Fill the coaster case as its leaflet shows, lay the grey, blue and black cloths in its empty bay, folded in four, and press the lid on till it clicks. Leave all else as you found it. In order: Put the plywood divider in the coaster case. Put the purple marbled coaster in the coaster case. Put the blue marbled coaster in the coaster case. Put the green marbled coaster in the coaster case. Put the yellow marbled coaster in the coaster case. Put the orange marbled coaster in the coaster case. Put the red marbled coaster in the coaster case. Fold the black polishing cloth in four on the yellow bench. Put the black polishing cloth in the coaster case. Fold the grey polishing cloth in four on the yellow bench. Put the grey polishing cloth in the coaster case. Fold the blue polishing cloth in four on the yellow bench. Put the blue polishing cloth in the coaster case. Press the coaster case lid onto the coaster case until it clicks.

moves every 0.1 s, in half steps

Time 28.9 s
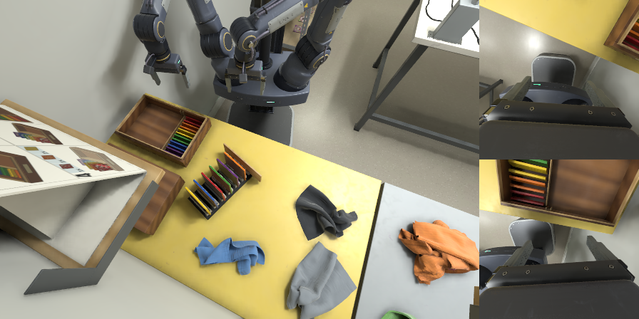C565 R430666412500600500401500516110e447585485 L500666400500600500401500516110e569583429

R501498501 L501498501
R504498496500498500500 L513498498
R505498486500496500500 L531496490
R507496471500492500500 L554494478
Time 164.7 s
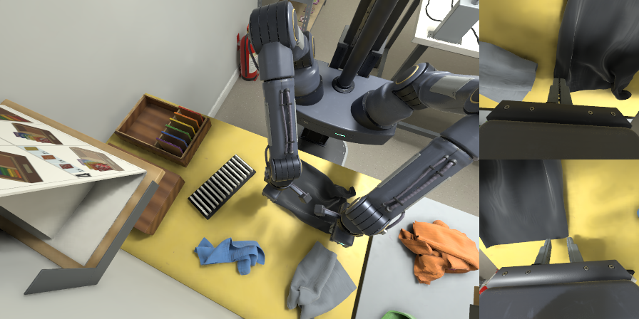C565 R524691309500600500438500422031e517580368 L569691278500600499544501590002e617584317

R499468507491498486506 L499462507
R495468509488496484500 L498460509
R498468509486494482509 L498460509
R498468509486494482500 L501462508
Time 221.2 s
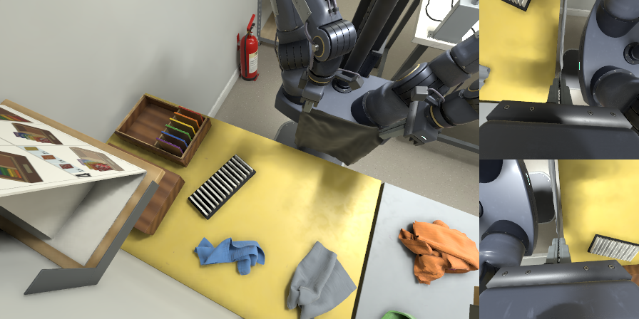C565 R548644362500600500456500410002e518560430 L598644337462590518543500590002e673564378

R500548500 L501546501
R500548500 L501548501
R499546501 L500546500
R499538501 L500540500
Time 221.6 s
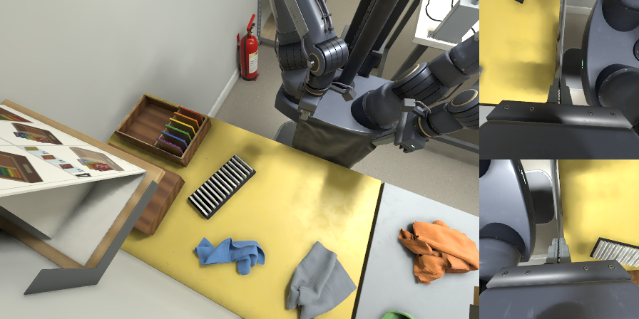C565 R548653361500600500456500410002e517560424 L598653337461590518543500590002e670562374

R500526503 L501526501
R500514503 L501514501
hold
hold
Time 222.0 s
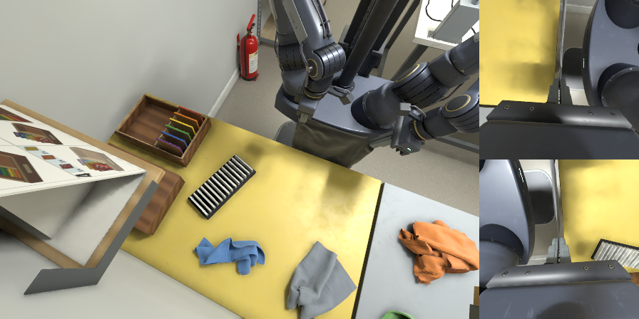C565 R548657361500600499456499410002e517560422 L598657337462590518543500590002e668561372

hold
hold
hold
hold
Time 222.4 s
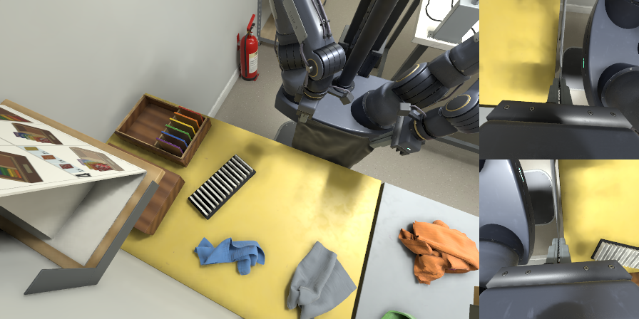C565 R548657361500600499456499410002e517560422 L598657337462591518543500590002e668561372

hold
hold
hold
hold
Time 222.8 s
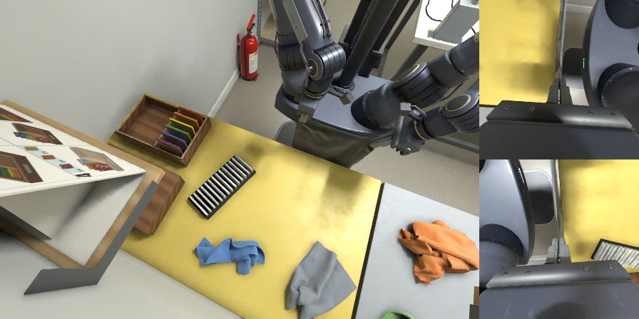C565 R548657361500600499456499410002e517560422 L598657337462591518543500590002e668561372

hold
hold
hold
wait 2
R499508499 L499506499
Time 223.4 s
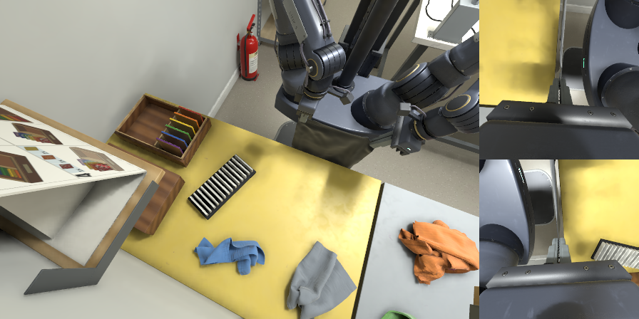C565 R548657361500600499456499410002e517560422 L598657337462591518543500590002e668561372

R497516495 L498516496
R495528490 L495526490
R494534489 L494532489
R494538489 L492536488500502500500
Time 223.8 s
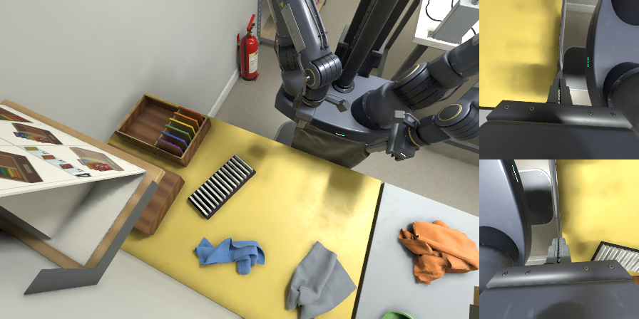C565 R547663359500600500457500410002e516560417 L597663335462590518543500590002e664560367

R492536488501500499500 L492538488
R492536485 L492536485
R490534484 L493534483
R490532481 L490532481
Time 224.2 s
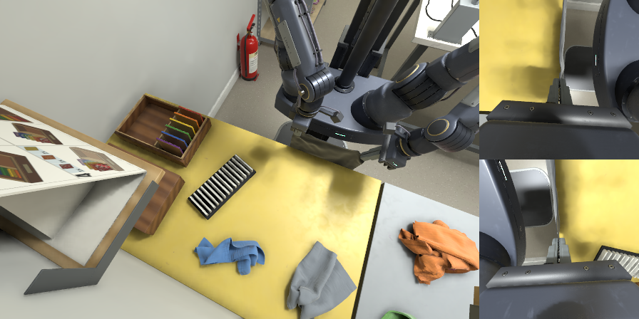C565 R545671356501600501456501410002e514562408 L595671332462590519544500590002e657560358

R489530477 L489530477
R489528477 L487528475
R489526477 L489526477
R486526477 L489526477
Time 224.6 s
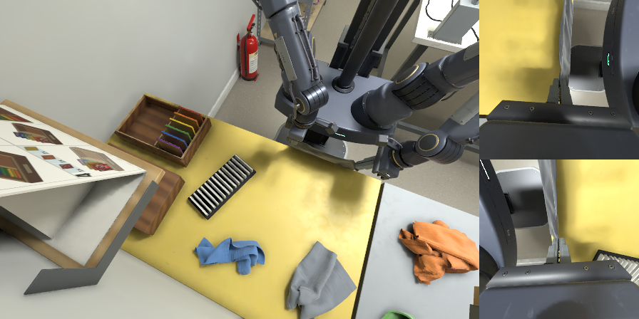C565 R543677350501600501456501410002e513564400 L593677326462590519544500590002e650561349

R487528475 L489526477e464510463
R487528475 L487528475e464512463
R487528475 L487528475e469514462
R486522474 L487522472e476516463
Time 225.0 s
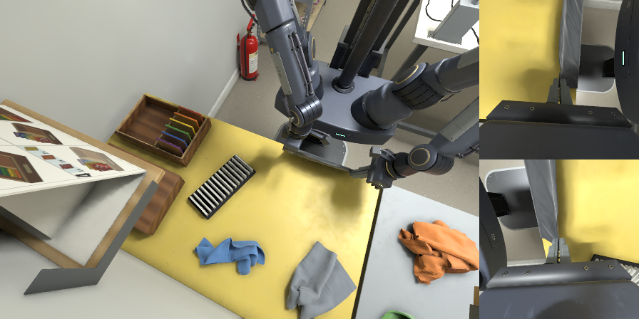C565 R540683345501600501456501410002e511568392 L590683321462590519544500590002e643564341

R485516471 L484516470
R484514467 L482514466
R482512466 L484512467
R484512467 L484510467
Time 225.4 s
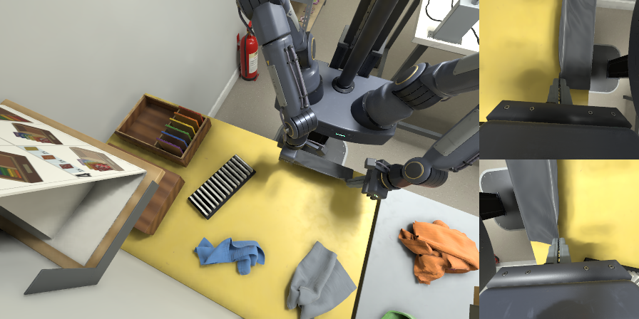C565 R536686338501600501456501410002e510571386 L586686314462590519544500590002e639567335

R484512467 L484510467
R484512467 L484512467
R484512467 L484512467
R484512467 L484512467
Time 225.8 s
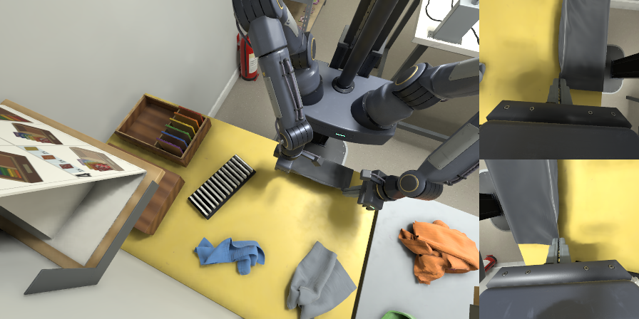C565 R533689331500600501456501410002e508575381 L583688306462590519544500590002e635570329

R482510466 L484512467
R482508466499500501500 L484508467
R482504466 L482504466
R482502466 L482502463
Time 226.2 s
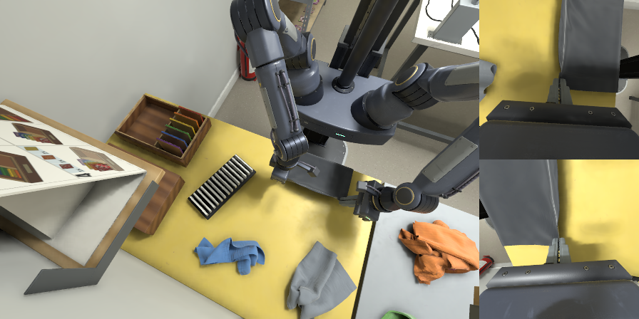C565 R529690323500600500456500410002e507578377 L579690299462590519544500590002e631574325

R482502466 L482502466
R482502466 L482502466
R482502466 L482500466
R484502464 L484500464
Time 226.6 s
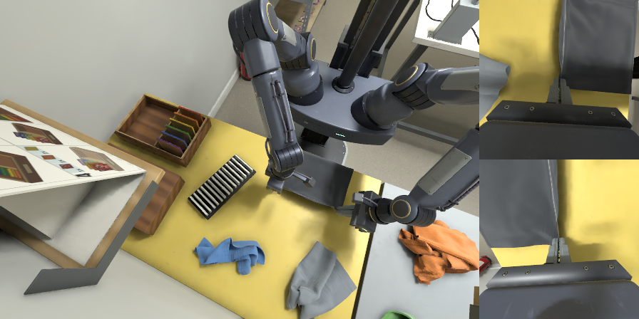C565 R526691315500600500456500410002e506582373 L575691291462590519544500590002e628577321

R482502466 L484500464
R482500466 L482502466
R482502466 L481502464e474520485
R484502464 L481502464
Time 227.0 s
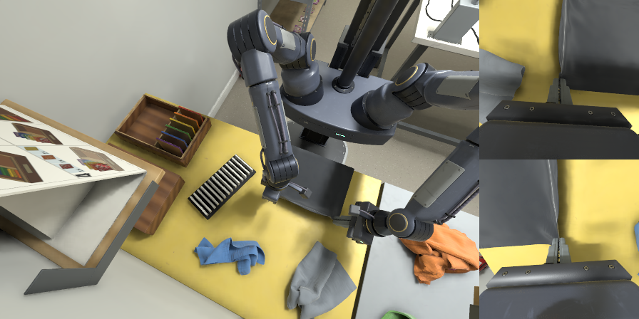C565 R522692308500600500456500410002e505586369 L572692284462590519544500590002e624581318

R484502464 L482502466
R482500463 L484502464
R481502464 L484502464
R482502466 L481500464
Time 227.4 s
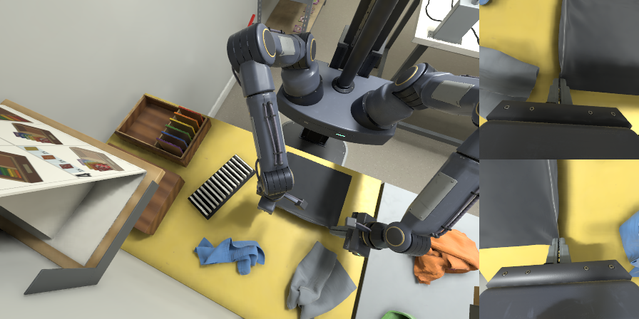C565 R518692300500600500456500410002e505590365 L568692276462590519544500590002e621585315

R484502467 L482500466
R485500471 L487500472
R489500479 L490500481
L494500492
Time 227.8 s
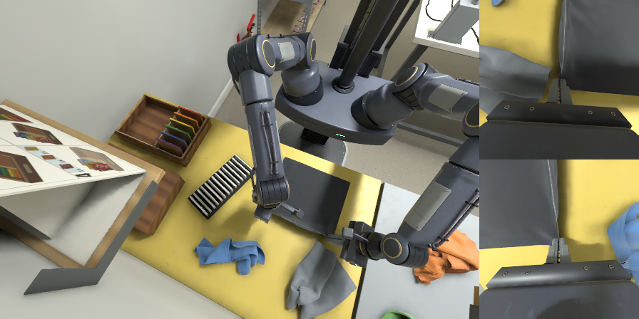C565 R516693295500600500456500410002e505595362 L565693271462590519544500590002e618589312

R499498499
hold
hold
L501498501
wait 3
R503494505e495502503 L503492505
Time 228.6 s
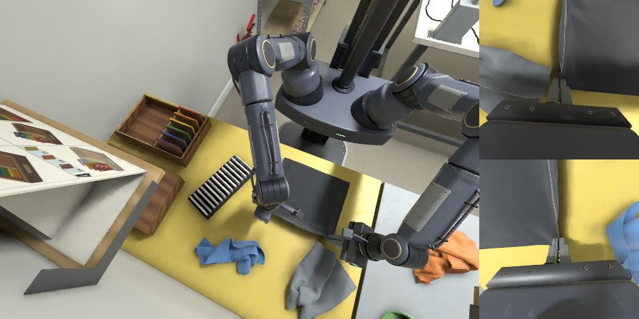C565 R515693294500600500456500410002e505595362 L565693270462590519544500590002e618589312

R506488511497498500500 L506486511497500500500
R510478516496498502500 L511478518494500500500
R511472521495500503500 L513474522493500502500
R511470523493500505500 L516472522495500503500
